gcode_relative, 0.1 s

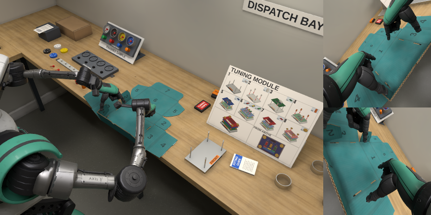R 572 -108 941, 0 0 -100, 80 60 0, 70, tips 15 -12 123, 15 101 125, 6 44 74, -10 40 66, -22 39 60. L 532 59 963, -1 0 -100, -93 35 1, 72, tips 15 12 123, 15 -106 124, 6 -43 74, -10 -41 66, -22 -39 60. Base. Camera -51 -802 1886, 54 50 -68, 68 -74 0

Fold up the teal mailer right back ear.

T1 G91 G1 X-0.2 Y-0.2 Z0.6 A0.0 B0.0 C0.0 S70.0
T2 G91 G1 X1.0 Y-0.8 Z-15.5 A0.0 B0.0 C0.0 S72.2
